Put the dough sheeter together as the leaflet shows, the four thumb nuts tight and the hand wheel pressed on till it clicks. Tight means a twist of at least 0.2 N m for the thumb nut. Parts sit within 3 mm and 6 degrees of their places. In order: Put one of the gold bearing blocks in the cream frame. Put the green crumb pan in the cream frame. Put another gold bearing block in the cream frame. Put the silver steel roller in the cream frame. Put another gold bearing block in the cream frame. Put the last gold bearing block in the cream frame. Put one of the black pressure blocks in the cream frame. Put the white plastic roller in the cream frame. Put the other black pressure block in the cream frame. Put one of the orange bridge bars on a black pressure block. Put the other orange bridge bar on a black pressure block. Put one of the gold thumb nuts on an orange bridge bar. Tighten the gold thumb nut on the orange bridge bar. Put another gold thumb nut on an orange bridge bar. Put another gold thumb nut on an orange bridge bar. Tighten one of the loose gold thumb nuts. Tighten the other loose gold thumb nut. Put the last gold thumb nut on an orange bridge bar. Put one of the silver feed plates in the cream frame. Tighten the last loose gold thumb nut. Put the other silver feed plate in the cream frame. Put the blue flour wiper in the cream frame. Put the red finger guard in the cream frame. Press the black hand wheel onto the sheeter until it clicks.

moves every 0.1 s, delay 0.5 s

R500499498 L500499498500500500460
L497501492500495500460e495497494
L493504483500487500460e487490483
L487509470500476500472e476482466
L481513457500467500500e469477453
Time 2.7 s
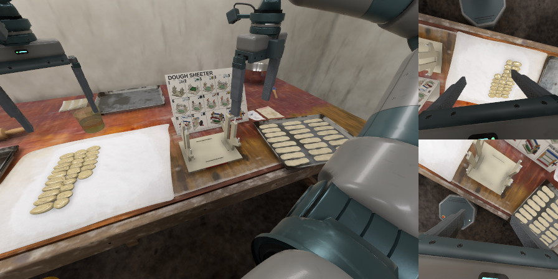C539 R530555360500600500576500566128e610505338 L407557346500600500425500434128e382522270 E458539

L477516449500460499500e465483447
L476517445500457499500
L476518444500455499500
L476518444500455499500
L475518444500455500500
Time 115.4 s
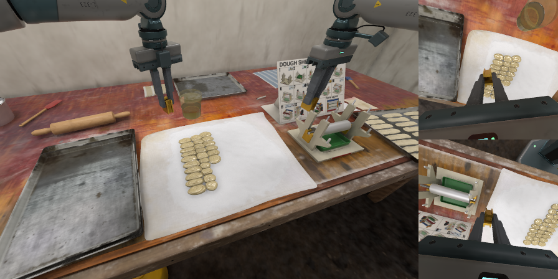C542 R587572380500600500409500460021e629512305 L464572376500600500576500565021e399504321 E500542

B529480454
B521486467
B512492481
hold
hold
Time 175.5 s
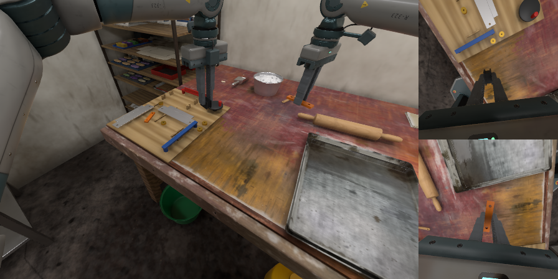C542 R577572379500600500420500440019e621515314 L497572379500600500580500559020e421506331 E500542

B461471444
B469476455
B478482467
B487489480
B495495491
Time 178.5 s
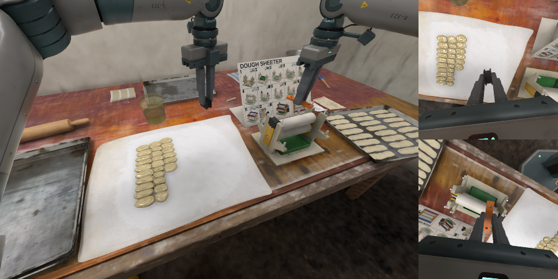C542 R577572379499600500420500440019e620515309 L497572380500600500580500559020e421506328 E500542

B518457467
B516463471
B513470476
B511476481
B508482486
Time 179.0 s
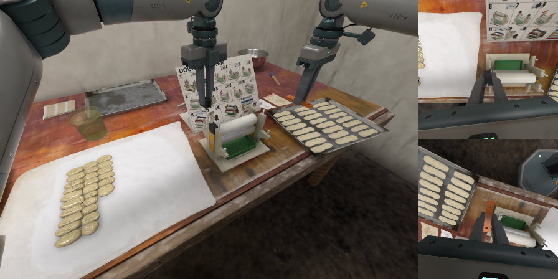C542 R577572379499600500420500440019e621515309 L497572380500600500580500559020e422506329 E500542

B505489491
B502495496
hold
hold
hold
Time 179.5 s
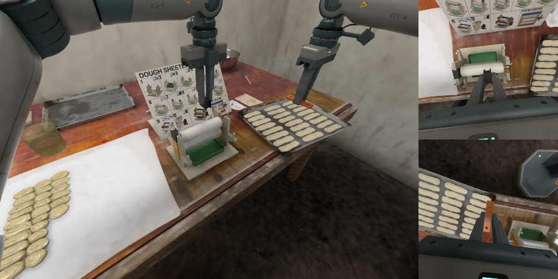C542 R577572379499600500420500440019e623515309 L496572380500600500580500559020e424506330 E500542

hold
hold
hold
hold
hold
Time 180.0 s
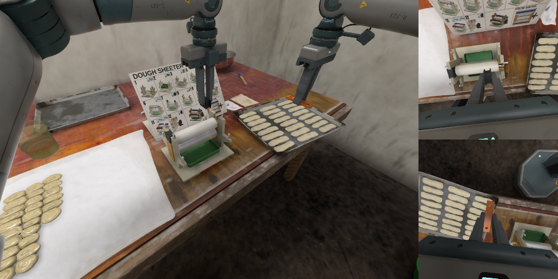C542 R577572379500600500420500440019e626515309 L497572380500600500580500559020e427506331 E500542

L506502505
L514506511500501500500
L525514520
L529522525500502500500
L523525520
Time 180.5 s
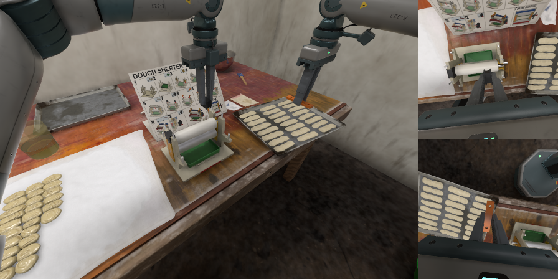C542 R577572379500600500420500440019e625515309 L497572380500600500580500559020e427506331 E500542

L513525511
L503518503
L499512499
hold
hold
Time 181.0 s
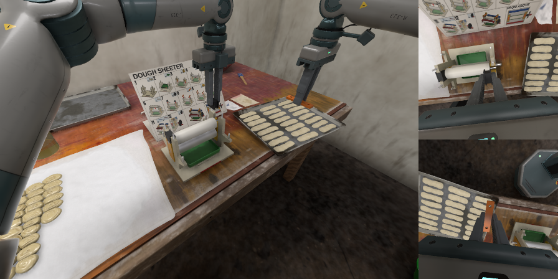C542 R577572379500600500420500440019e625515309 L505577387500600499581501558020e436510334 E500542

hold
hold
hold
hold
L500500498
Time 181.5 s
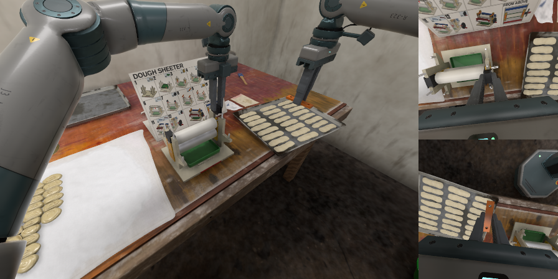C542 R577572379500600500420500440019e625515309 L507583388500600500582500558020e439515336 E500542

L500501498
L500504498
L500507498501500499500
L499510498
L499513499
L498515499
L499516499
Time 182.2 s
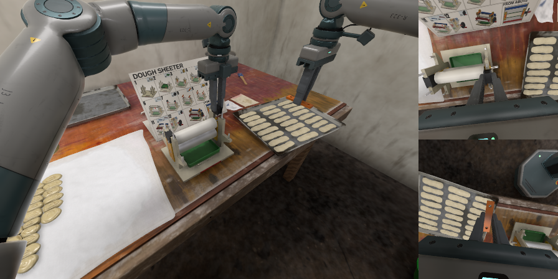C542 R577572379500600500420500440019e625515309 L507584388500600500582500558020e439515336 E500542

L499515499
L499512499
hold
L499503499500500500500
hold
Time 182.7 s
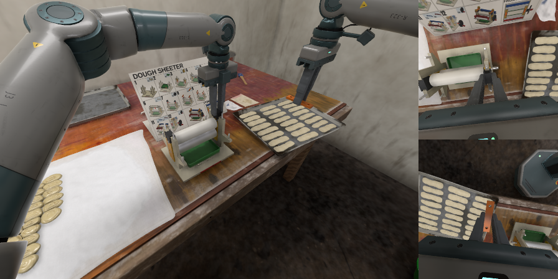C542 R577572379500600500420500440019e625515309 L507589388501600500582499558020e438517337 E500542

hold
L499499499
hold
hold
hold
L499499499500500500514
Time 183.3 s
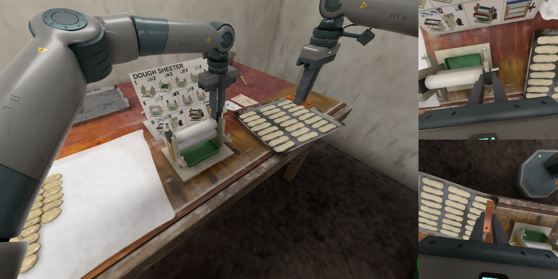C542 R577572379500600500420500440019e625515309 L507593388501600500582499558020e438520338 E500542

L499500499500500500510
L499501499
L499501498
hold
L499500498
hold
